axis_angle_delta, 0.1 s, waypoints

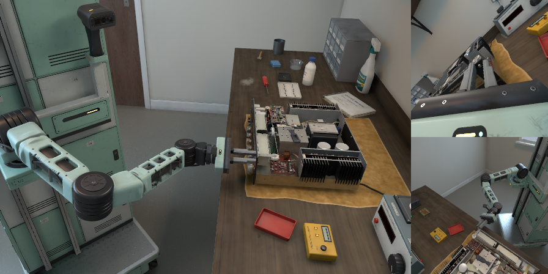R 699 459 923, 69 72 0, 62 -60 -50, 16. Camera 1265 -207 1603, -63 52 -57, 63 78 2

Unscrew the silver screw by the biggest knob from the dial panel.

position: -0.1 0.1 0.1; rotation: -0.97 0.07 0.25 0.4; gripper: 0.0
